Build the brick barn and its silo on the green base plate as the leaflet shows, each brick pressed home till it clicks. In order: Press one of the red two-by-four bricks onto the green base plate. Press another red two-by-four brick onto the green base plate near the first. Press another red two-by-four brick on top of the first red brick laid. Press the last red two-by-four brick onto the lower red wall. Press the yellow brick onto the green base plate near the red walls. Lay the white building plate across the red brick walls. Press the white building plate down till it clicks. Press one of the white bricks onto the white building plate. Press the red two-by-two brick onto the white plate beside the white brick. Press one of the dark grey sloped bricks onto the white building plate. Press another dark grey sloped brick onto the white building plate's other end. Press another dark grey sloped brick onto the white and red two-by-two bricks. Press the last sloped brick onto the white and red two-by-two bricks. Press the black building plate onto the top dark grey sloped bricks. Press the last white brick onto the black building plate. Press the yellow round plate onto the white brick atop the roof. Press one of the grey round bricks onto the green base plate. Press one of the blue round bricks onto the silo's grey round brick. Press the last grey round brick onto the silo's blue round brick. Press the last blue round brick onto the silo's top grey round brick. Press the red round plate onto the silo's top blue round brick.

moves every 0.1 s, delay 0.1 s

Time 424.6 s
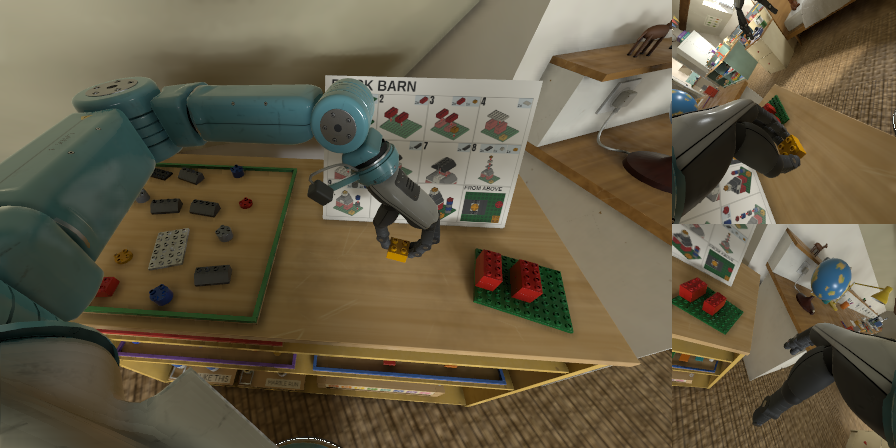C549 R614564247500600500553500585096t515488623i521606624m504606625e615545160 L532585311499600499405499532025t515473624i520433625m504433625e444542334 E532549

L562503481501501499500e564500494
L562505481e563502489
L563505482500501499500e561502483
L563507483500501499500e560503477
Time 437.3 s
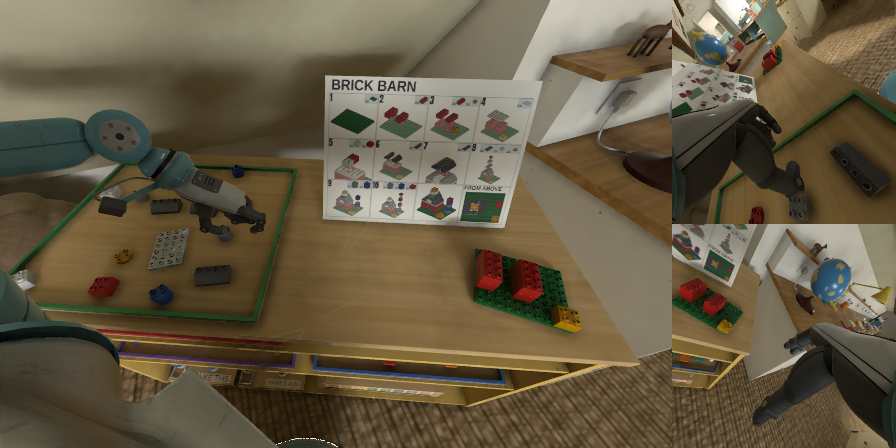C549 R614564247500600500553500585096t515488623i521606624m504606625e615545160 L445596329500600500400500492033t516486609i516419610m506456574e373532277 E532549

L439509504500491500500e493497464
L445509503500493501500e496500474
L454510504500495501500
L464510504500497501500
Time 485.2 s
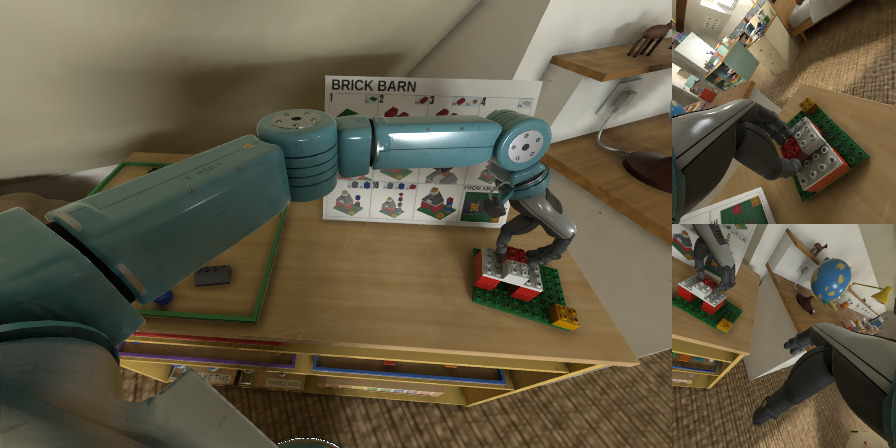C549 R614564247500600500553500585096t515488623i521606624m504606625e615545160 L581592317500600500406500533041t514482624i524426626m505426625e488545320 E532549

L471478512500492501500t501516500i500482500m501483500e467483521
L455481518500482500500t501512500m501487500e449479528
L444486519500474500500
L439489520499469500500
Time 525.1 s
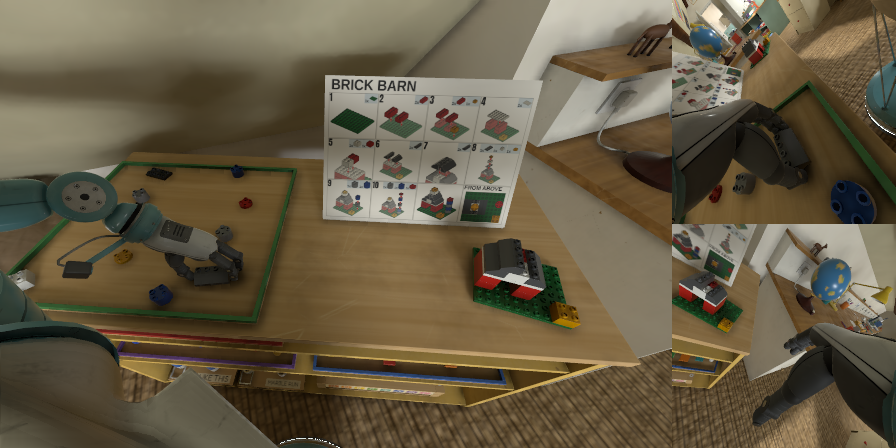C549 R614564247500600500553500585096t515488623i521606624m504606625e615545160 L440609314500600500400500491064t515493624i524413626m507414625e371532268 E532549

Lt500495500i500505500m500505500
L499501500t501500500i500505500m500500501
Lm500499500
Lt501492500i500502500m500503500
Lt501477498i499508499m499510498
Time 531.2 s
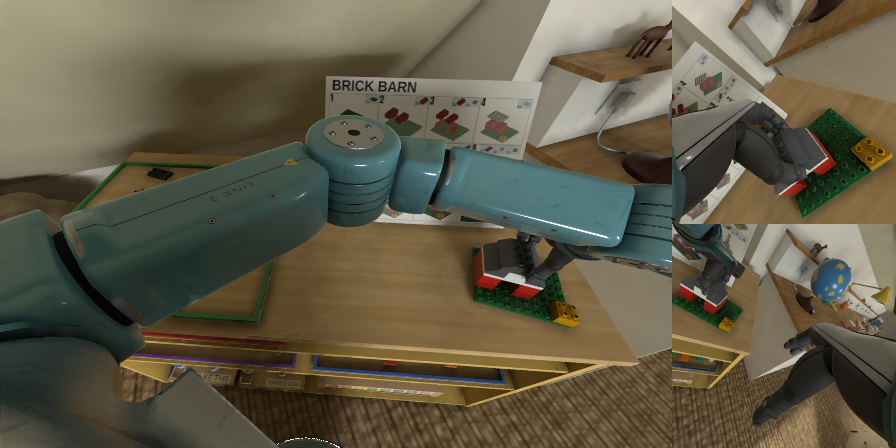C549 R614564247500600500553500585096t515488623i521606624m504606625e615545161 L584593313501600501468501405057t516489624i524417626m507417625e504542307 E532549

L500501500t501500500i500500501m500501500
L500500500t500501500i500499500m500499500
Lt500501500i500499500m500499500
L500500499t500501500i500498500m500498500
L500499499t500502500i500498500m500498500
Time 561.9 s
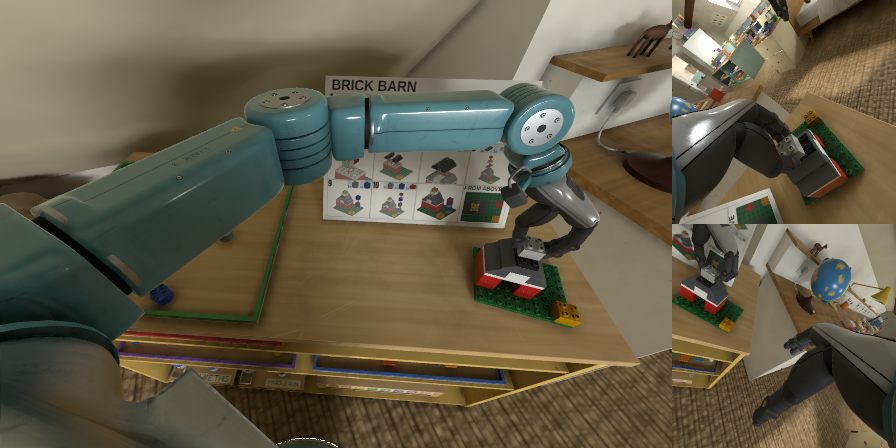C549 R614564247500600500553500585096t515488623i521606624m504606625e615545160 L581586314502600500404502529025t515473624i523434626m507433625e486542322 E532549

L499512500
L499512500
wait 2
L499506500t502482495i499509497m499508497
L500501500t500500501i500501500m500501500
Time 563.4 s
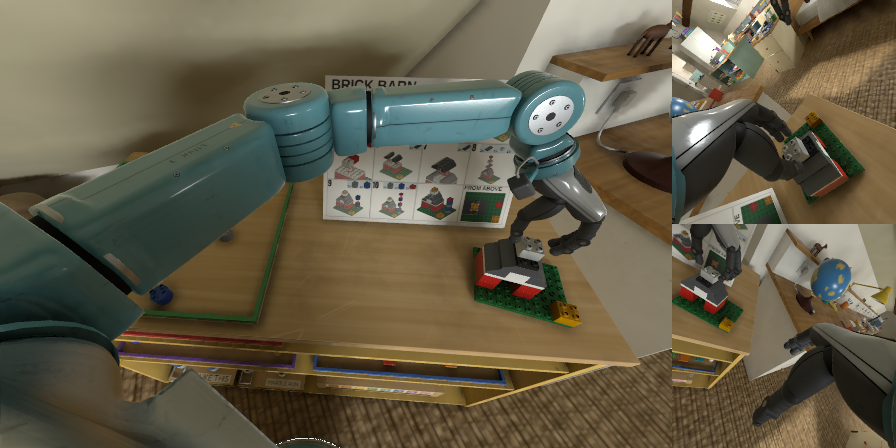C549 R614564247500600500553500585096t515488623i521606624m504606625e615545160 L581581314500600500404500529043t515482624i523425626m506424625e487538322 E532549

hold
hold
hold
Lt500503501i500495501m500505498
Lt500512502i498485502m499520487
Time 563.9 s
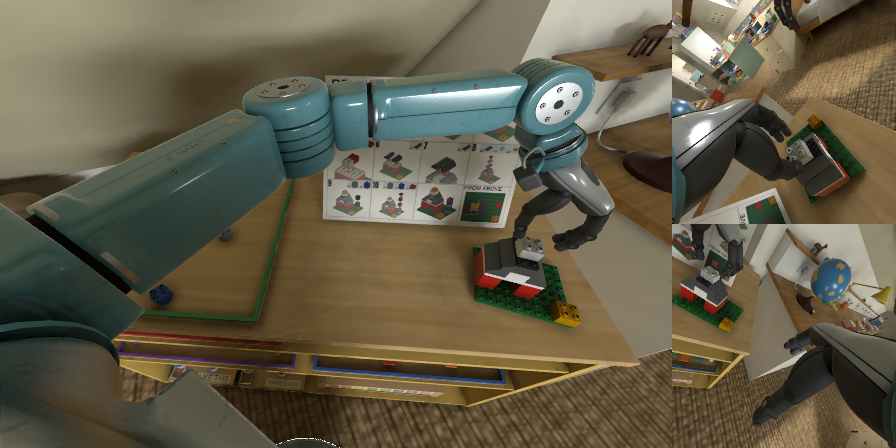C549 R614564247500600500553500585096t515488623i521606624m504606625e615545160 L581579314500600500404500529042t515482625i523424626m506425625e487538321 E532549

Lt500523500i496477500m499527471
Lt500525498i493478498m500525456
Lt500519497i494484496m501514467
hold
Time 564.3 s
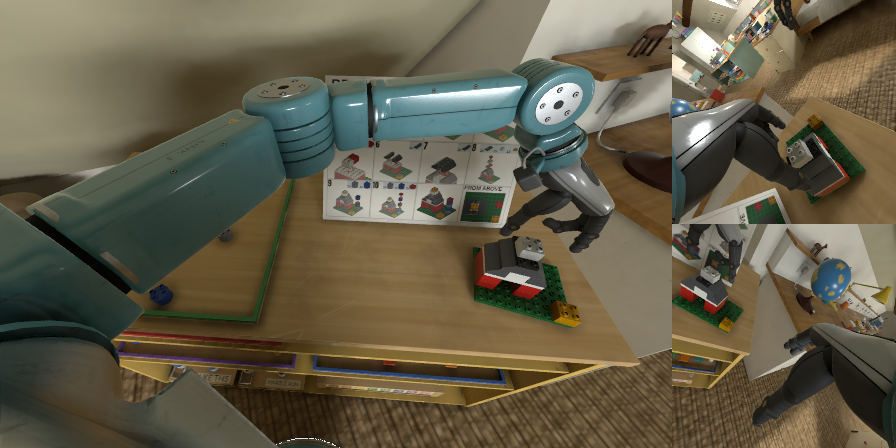C549 R614564247500600500553500585096t515488623i521606624m504606625e615545160 L581579314500600500404500529065t515508624i517398625m506456583e487538321 E532549

Lm500502493
Lm500500495
Lm500499496
Lt500501500
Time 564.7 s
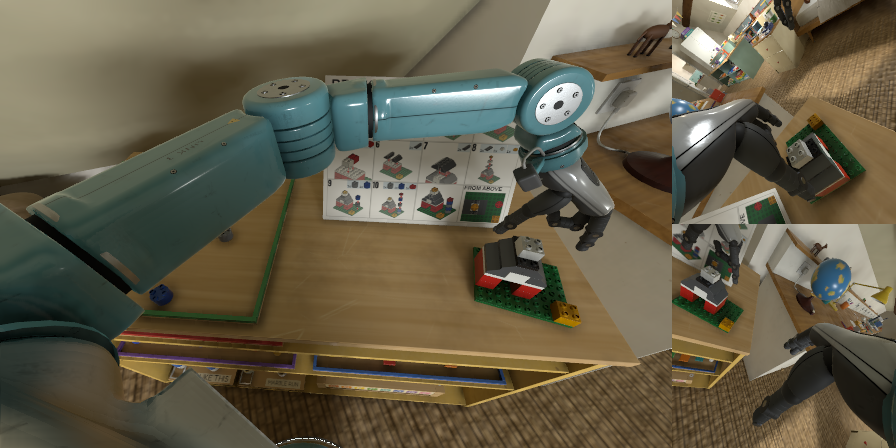C549 R614564247500600500553500585096t515488623i521606624m504606625e615545160 L581579314500600500404500529071t515512623i516395624m506457574e487538321 E532549

hold
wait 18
L492496501t500494502i499510502e492494505
L481492501t500489501i499516501
L463492503500502500500t500487501i499517496
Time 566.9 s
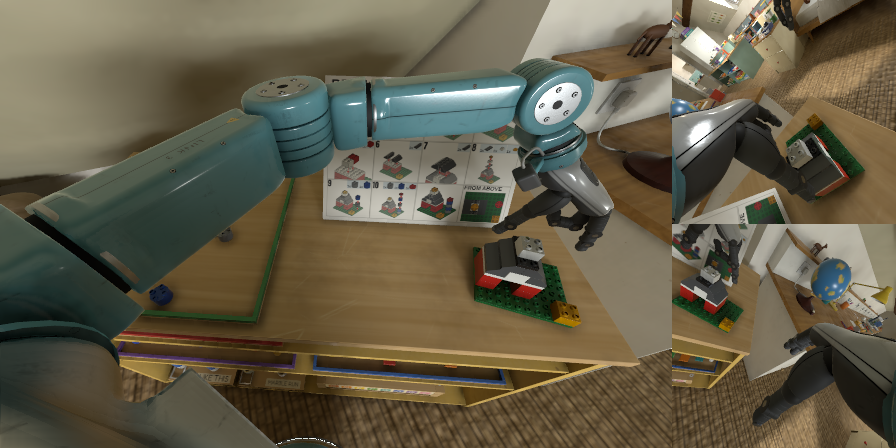C549 R614564247500600500553500585096t515488623i521606624m504606625e615545160 L578578314500600500404500529066t515510624i515400625m506457574e483536324 E532549

L448496504500503500500t500489500i500513490
L438500505499504500500i501512483e441502522
L434502504499505501500i501510487
L433504504500505501500t500500497i501510492
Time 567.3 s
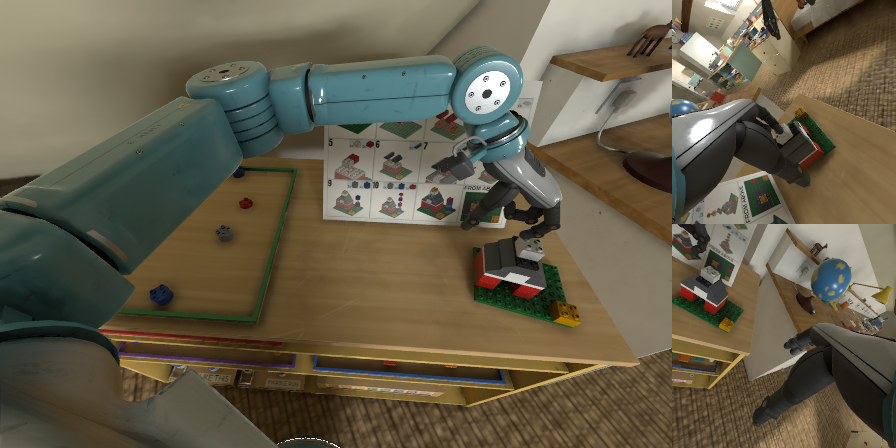C549 R614564247500600500553500585096t515488623i521606624m504606625e615545160 L556577316501600500406501533042t515496626i516421612m506456574e460537333 E532549

L434506504500505501500t500496493i501509498
L434506504499505501500t501489486i501505500
L434506504499506501500t501488484i501504500e437504494
L433507505499506501500t500490487i500502500e436502488
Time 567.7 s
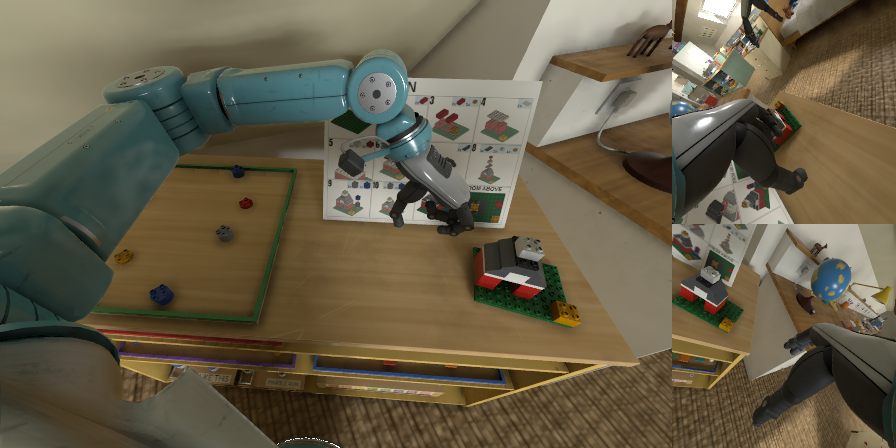C549 R614565247500600500553500585096t515488623i521606624m504606625e615545160 L528579317501600500408501540029t516488616i517430608m506456574e433540333 E532549

L433508505499505501500t501491494e437503482
L434508505500505501500t501491498e440502477
L434508504500505501500t500498500i501504499m500500499e442500471
L434508504499505501500t500502500i500500501m501500500e445498466
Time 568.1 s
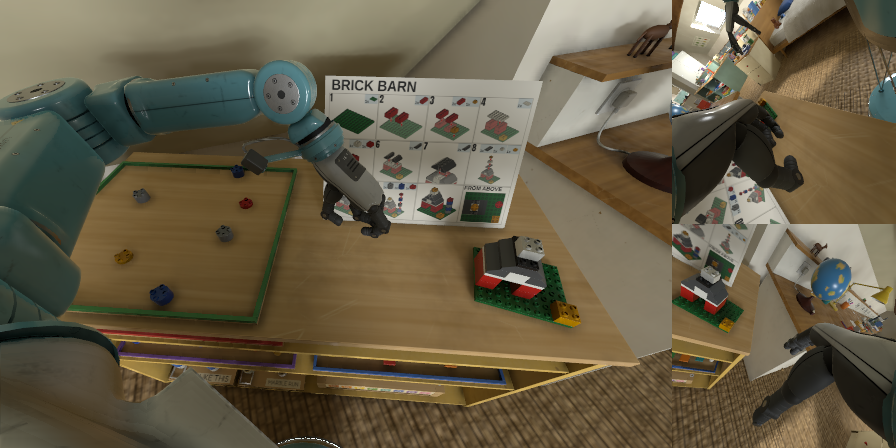C549 R614564247500600500553500585096t515488623i521606624m504606625e615545160 L500582319501600500411500546017t517477607i517432607m506456574e406541323 E532549

L434508504499506501500t500498500i500499500m500500501e451495463
L434509505500506501500t500495499i500503499m500500499
L434509505500505500500t500498500i500499500m499500500
L434509505500505500500t501499500
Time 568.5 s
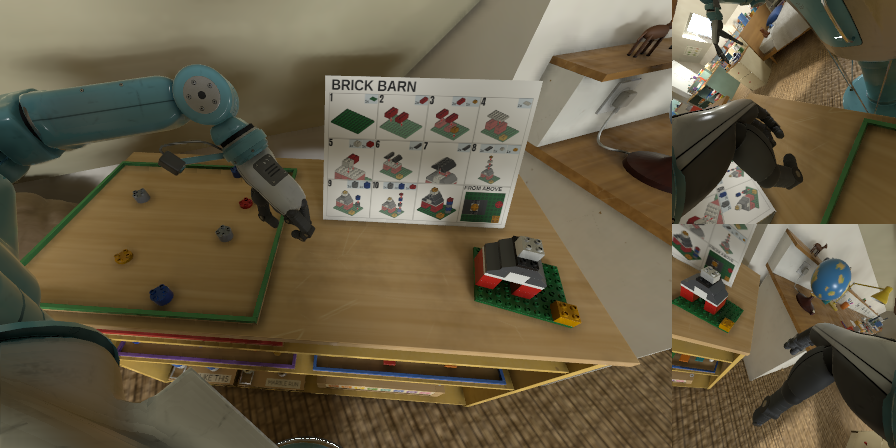C549 R614564247500600500553500585096t515488623i521606624m504606625e615545160 L472586321500600500415500553014t517475606i517434607m506457574e386538305 E532549

L434509505500505501500m500500501
L434510505500505501500e480492464
L434510505500505501500e483493465
L434510505500505501500e488495471
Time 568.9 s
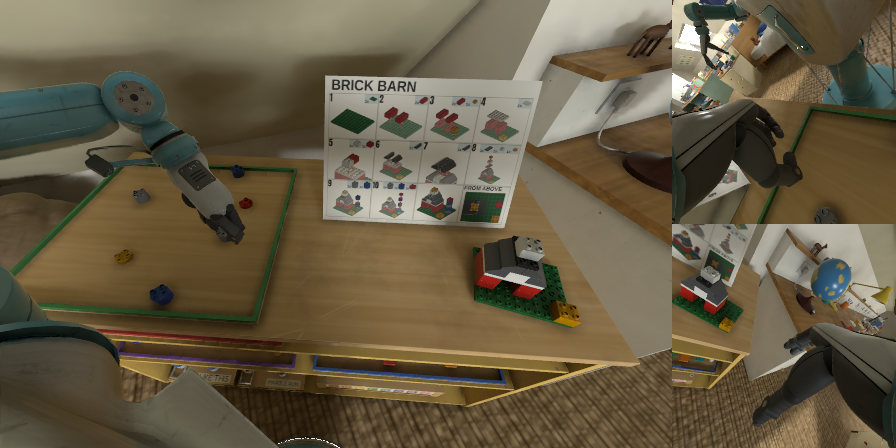C549 R614564247500600500553500585096t515488623i521606624m504606625e615545160 L444589322501600500419501559015t518475607i517431608m506457574e376534288 E532549

L434511505499506501500
L434512505500506501500
L435513504500505501500
L440514504500504501500
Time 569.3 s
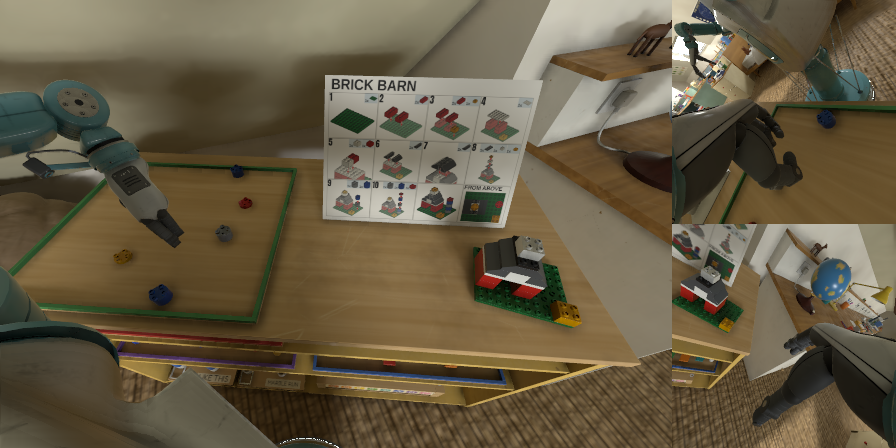C549 R614564247500600500553500585096t515488623i521606624m504606625e615545160 L416594324501600500424501565015t518475607i517431608m506457574e373531279 E532549

L445514504500504501500
L454513504500503501500
L464513503500502501500
L477513502
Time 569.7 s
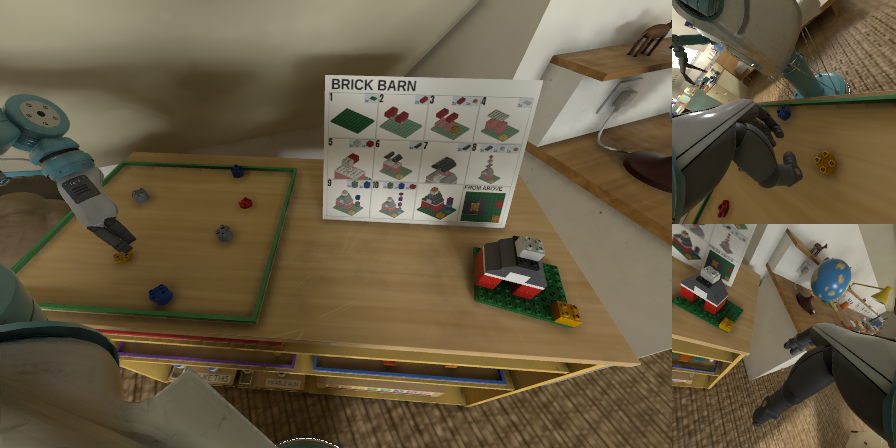C549 R614564247500600500553500585096t515488623i521606624m504606625e615545160 L395599325501600500427501568015t518475607i517431608m506457574e373531279 E532549

L486511501
L493506501
hold
hold
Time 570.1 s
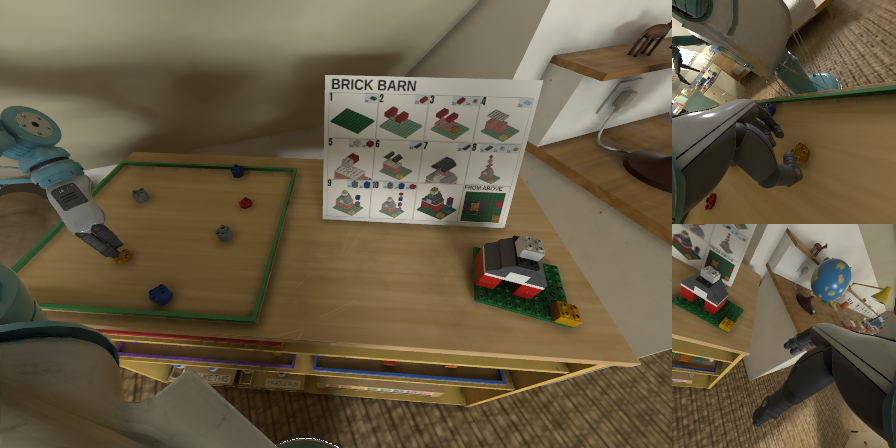C549 R614564247500600500553500585096t515488623i521606624m504606625e615545160 L390603326500600500428500569015t518475607i517431608m506457574e373531280 E532549

hold
hold
L500505500
L501511499500499500500
L501514499
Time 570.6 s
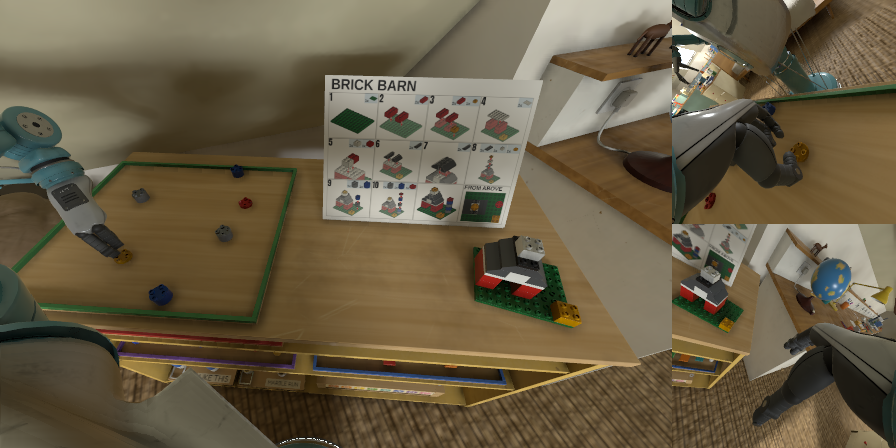C549 R614564247500600500553500585096t515488623i521606624m504606625e615545160 L390604326500600500427500569015t518475607i517431608m506457574e374532281 E532549

L500514500
L500513500
L500510500
L500507500
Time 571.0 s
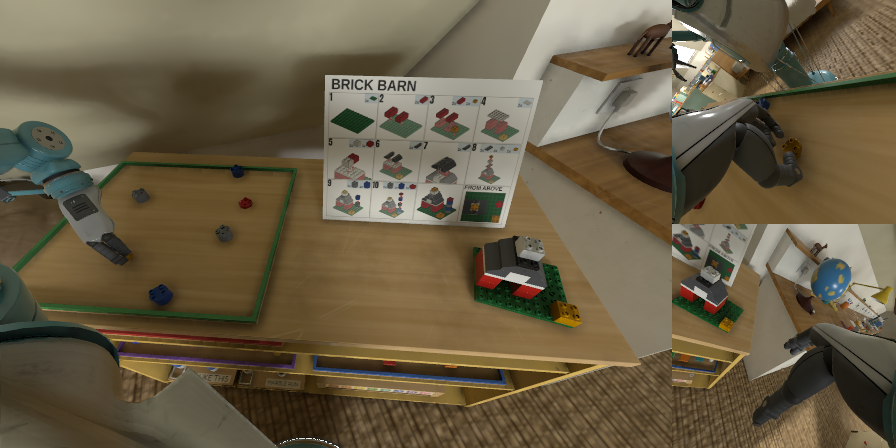C549 R614564247500600500553500585096t515488623i521606624m504606625e615545160 L390610325500600500427500568015t518475607i517431608m506457574e374533283 E532549

hold
L500501500
Lt500497500i500503500
Lt500495500i500505500
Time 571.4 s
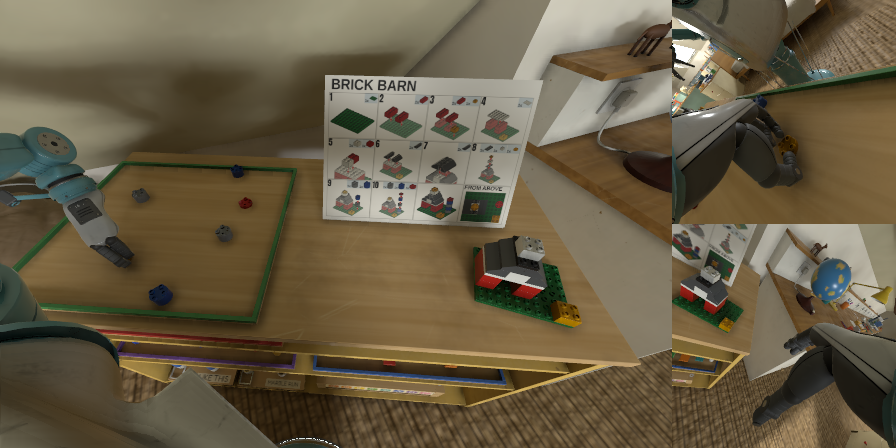C549 R614564247500600500553500585096t515488623i521606624m504606625e615545160 L390611325500600500427500568015t518474607i517432608m506457574e374533283 E532549

Li500505500
Li501505500
Lt500498500i501505500
Li501505500
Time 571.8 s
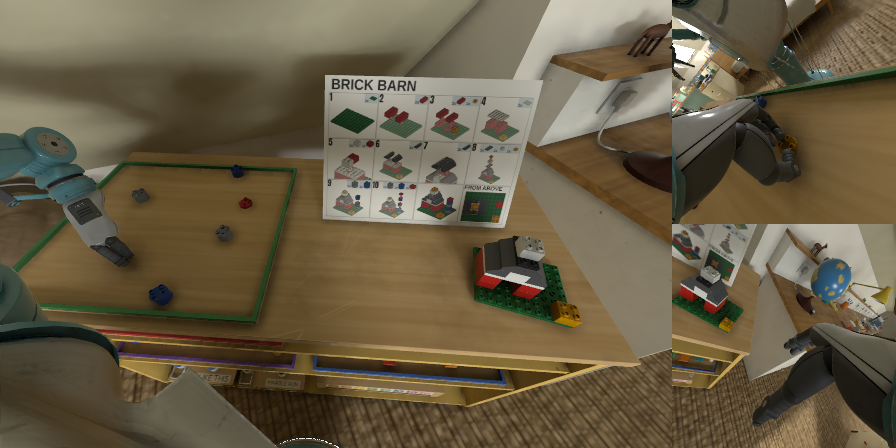C549 R614564247500600500553500585096t515488623i521606624m504606625e615545160 L390611325500600500427500568007t518470607i518438608m506457574e374533283 E532549

Lt500502499i500501499
Lt500498498i500503498m500500498
Lt501495497i501505497m500500497
Lt501493497i501506497m500500497
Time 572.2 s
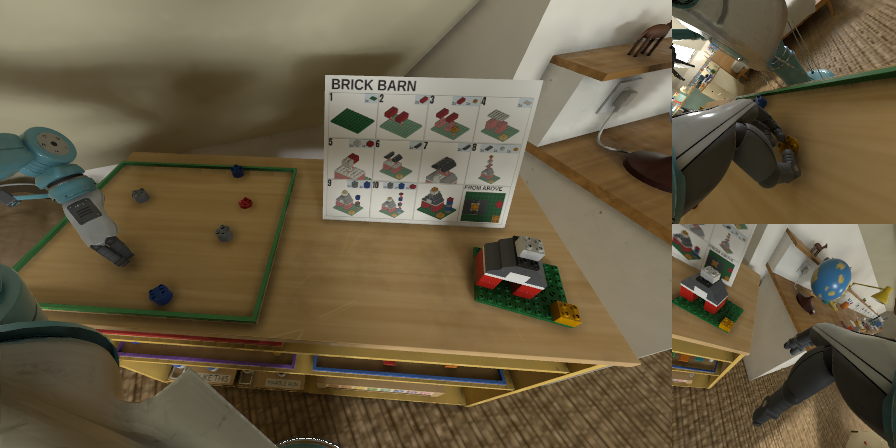C549 R614564247500600500553500585096t515488623i521606624m504606625e615545160 L390611325500600500427500568007t518470606i518438608m506457573e374533283 E532549

Lt500497498i501504498m500500497
Lm500500497
Lm500500497
Lt499499499m500500497
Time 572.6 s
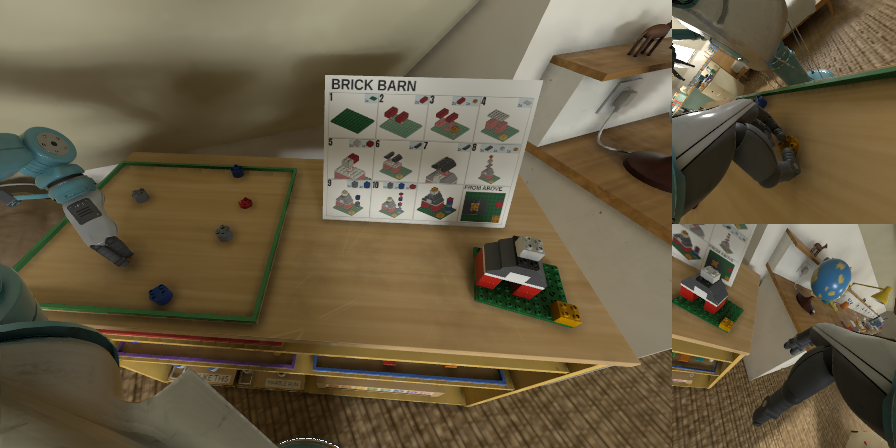C549 R614564247500600500553500585096t515488623i521606624m504606625e615545160 L390611325500600500427500568007t518469606i518438608m506456569e374533283 E532549

Lt499500499i500503498m500500497
Lm500500497
Lm500499498
hold
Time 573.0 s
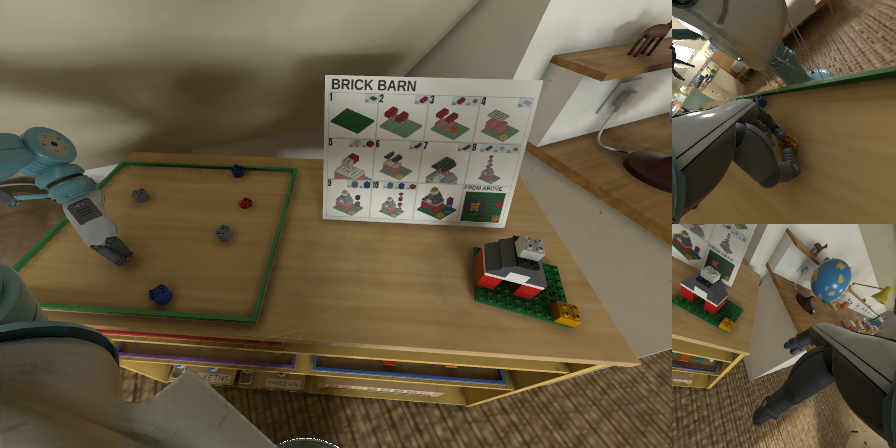C549 R614564247500600500553500585096t515488623i521606624m504606625e615545160 L390611325500600500427500568008t518470606i518438607m506456566e374533283 E532549

L500494500
L502486500e498500495
L509480500e497500491
L519477499500499500500
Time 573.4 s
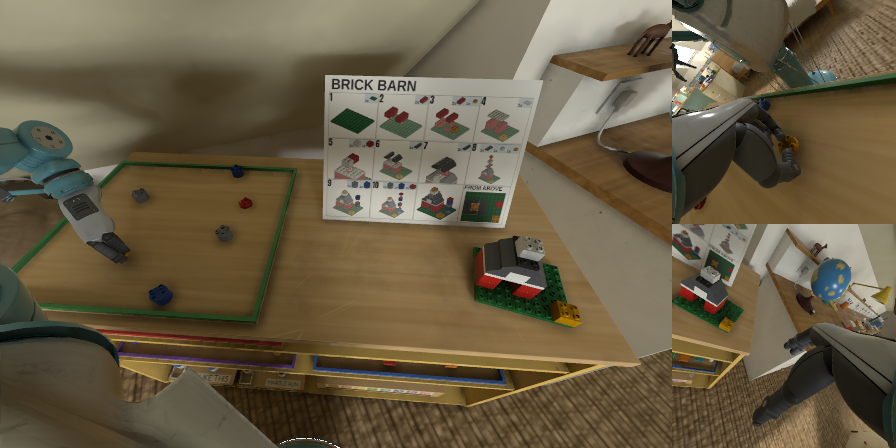C549 R614564247500600500553500585096t515488623i521606624m504606625e615545160 L391607326500600500427500568008t518470606i518438607m506456565e374533281 E532549

L534478498500498500500
L548481497500497500500
L558484496500496500500
L563485496499496499500t500498499i501504498m500500499
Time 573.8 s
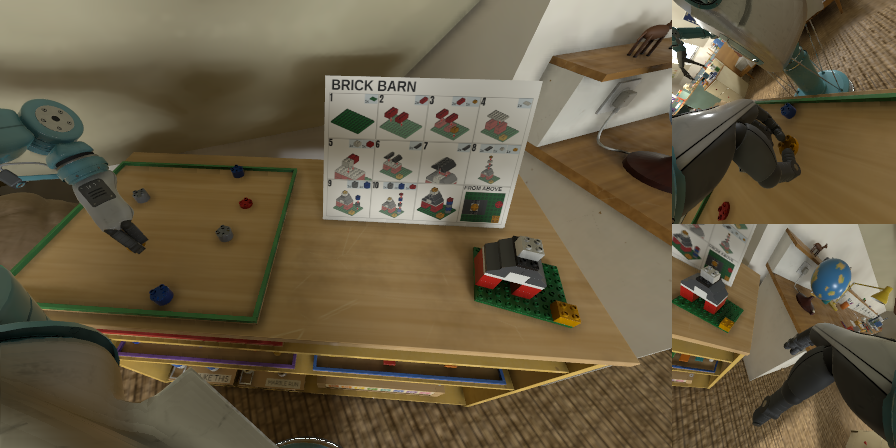C549 R614564247500600500553500585096t515488623i521606624m504606625e615545160 L410598324499600500424499565008t518470606i518438607m506456565e373532280 E532549

L565486496499495499500t500497499i501505498m500500498
L566487496500495499500
L567488496500495499500t499496498i501506498
L567489496500495499500t499495497i501507497
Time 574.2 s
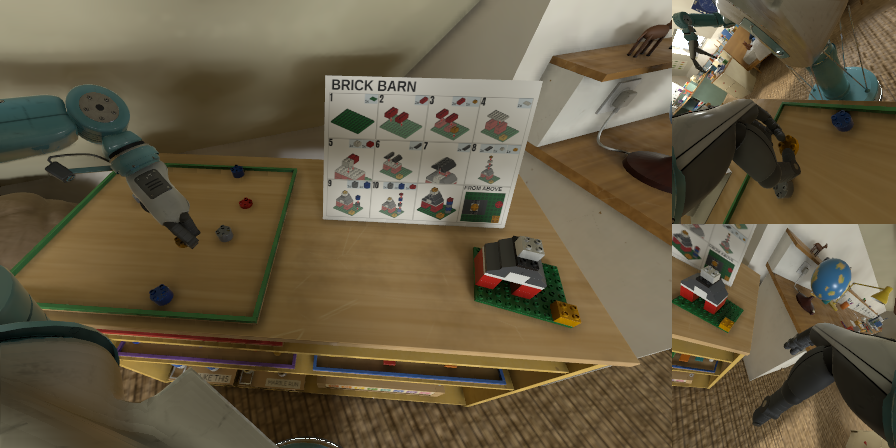C549 R614564247500600500553500585096t515488623i521606624m504606625e615545160 L438592323499600500420499560008t518470607i518438608m506456563e376533288 E532549

L567490497500495499500m500499499
L567489496500495499500t500493497i502509496
L567490496500495499500
L568490497500495499500
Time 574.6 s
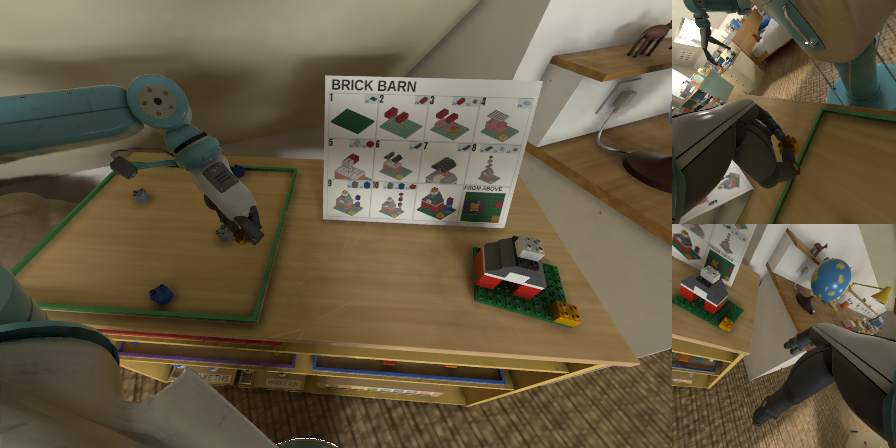C549 R614564247500600500553500585096t515488623i521606624m504606625e615545160 L466588321499600500416499554008t518470607i518438608m506455563e386538304 E532549

L568491497500495499500e542509544
L568491496500495499500
L567491496500495499500
L567491497500495499500
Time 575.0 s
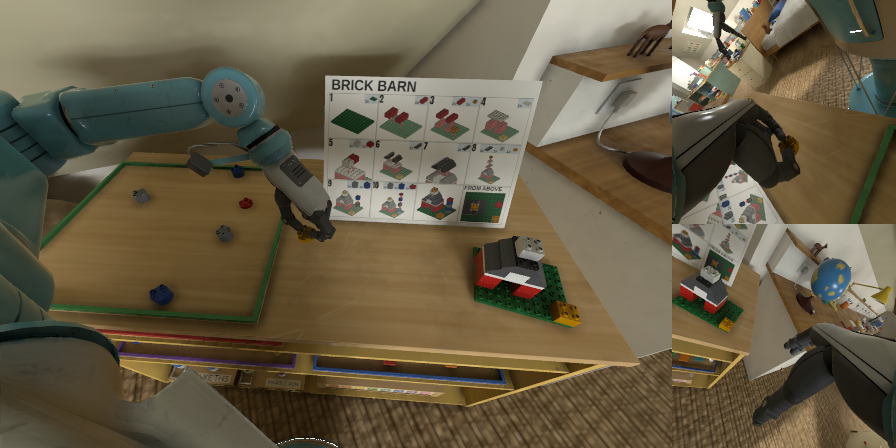C549 R614564247500600500553500585096t515488623i521606624m504606625e615545160 L495584319499600499412500548008t518470607i518438608m506455563e406541322 E532549

L568491497500495499500e560499529
L568492496501495499500e562496523
L568493496501495499500e564495517
L568493497500495499500e565494511
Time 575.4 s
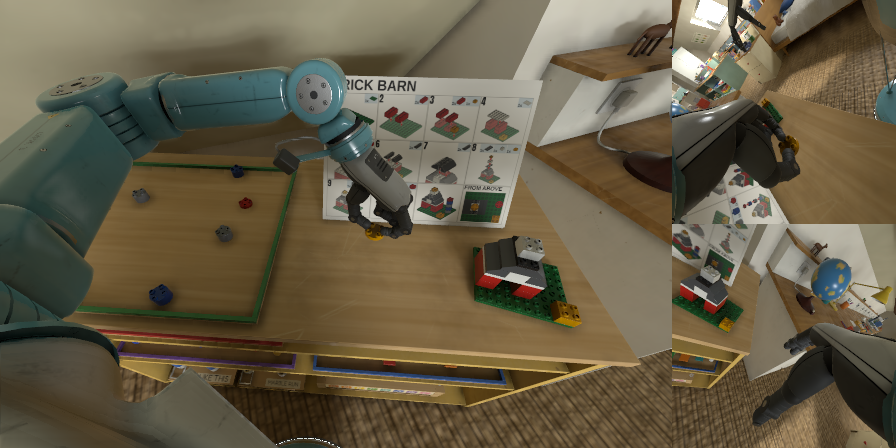C549 R614564247500600500553500585096t515488623i521606624m504606625e615545160 L523580318500600500409500542008t518470607i518438608m506455563e432540333 E532549

L568493497500495500500
L567494497501495500500
L567495497501495499500
L567496497501495499500
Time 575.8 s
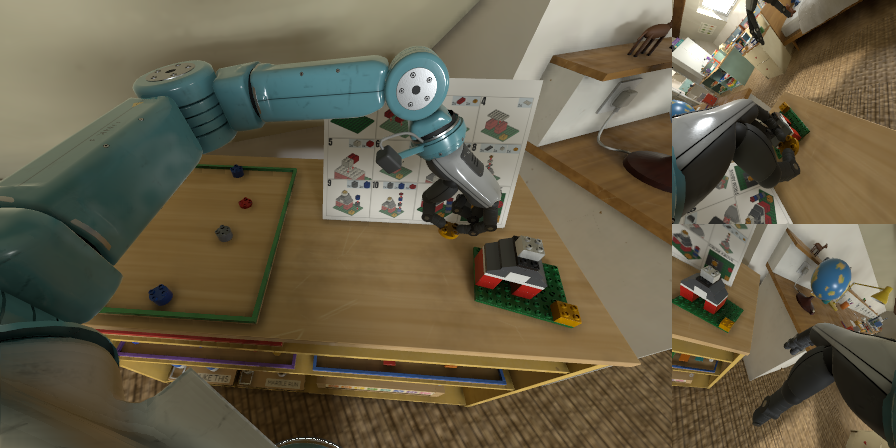C549 R614564247500600500553500585096t515488623i521606624m504606625e615545160 L552577316499600499406500535008t518470607i518438608m506455563e460538333 E532549

L563498497501496499500e559494482
L557501497501497499500e553495479
L546505498501498499500e543499479
L535510499
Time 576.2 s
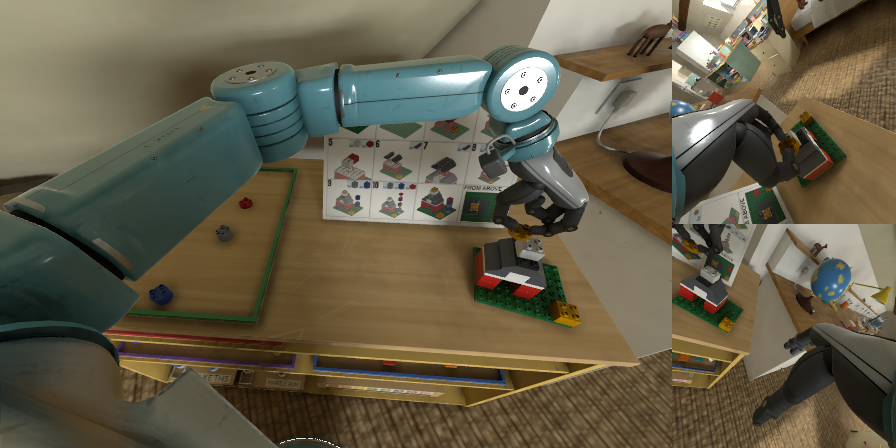C549 R614564247500600500553500585096t515488623i521606624m504606625e615545160 L575577314500600499405500531008t518470607i518438608m506455563e483536324 E532549

L520513501
L508514501
L501509501
hold
